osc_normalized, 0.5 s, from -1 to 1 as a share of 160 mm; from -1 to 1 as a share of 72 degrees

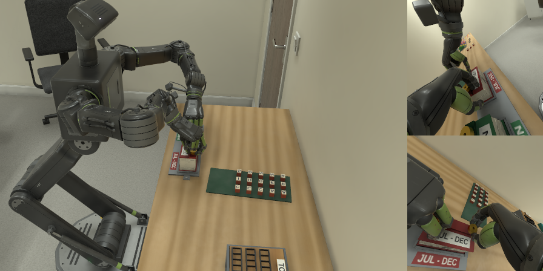R 401 -135 88, 6 0 -100, 98 -21 6, 14, tips 8 33 123, 24 62 124, 7 62 123, -10 41 57, -22 41 52. L 374 -22 76, 0 -28 -96, -1 96 -28, 33, tips 15 -23 124, 24 -71 125, 6 -71 125, -10 -40 66, -21 -39 59. Base. Camera 469 -1238 880, -2 84 -55, 100 5 3

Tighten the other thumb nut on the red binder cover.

[-0.003, 0.000, 0.000, -0.001, 0.003, -0.274, 1.00, 0.020, 0.002, -0.005, -0.004, -0.007, -0.002, 0.000, -0.007, 0.000, 0.001, 0.006, -0.006, -0.002, 0.006, -0.006, 0.000, 0.003, 0.000, 0.000, 0.000, 0.000, 0.32, 0.000, 0.000, 0.000, 0.000, 0.000, 0.000, -0.001, -0.007, -0.003, 0.000, 0.000, 0.000, 0.000, 0.000, 0.000, 0.000, 0.000, 0.000]
